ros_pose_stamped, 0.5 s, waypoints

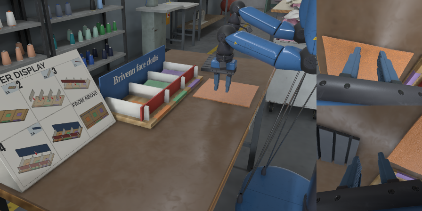R 444 -214 123, 14 7 -99, -60 80 -3, 36. L 362 137 70, 0 -7 -100, 100 2 0, 36. Base. Camera 94 1237 527, 41 -80 -44, -89 -46 -1
right_pose: {position: {x: 0.4443, y: -0.2143, z: 0.1231}, orientation: {x: -0.319, y: 0.945, z: 0.009, w: 0.079}}
right_gripper: {position: 0.0361}
left_pose: {position: {x: 0.3615, y: 0.1372, z: 0.0702}, orientation: {x: 0.699, y: 0.715, z: -0.022, w: 0.024}}
left_gripper: {position: 0.0361}
base: {forward: 0.0000, left: 0.0000, turn_left: 0.000}

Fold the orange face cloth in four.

right_pose: {position: {x: 0.3917, y: -0.1356, z: 0.0884}, orientation: {x: -0.611, y: 0.791, z: 0.022, w: 0.040}}
left_pose: {position: {x: 0.3679, y: 0.1147, z: 0.0569}, orientation: {x: 0.702, y: 0.712, z: -0.028, w: 0.028}}
base: {forward: 0.0000, left: -0.0001, turn_left: 0.000}
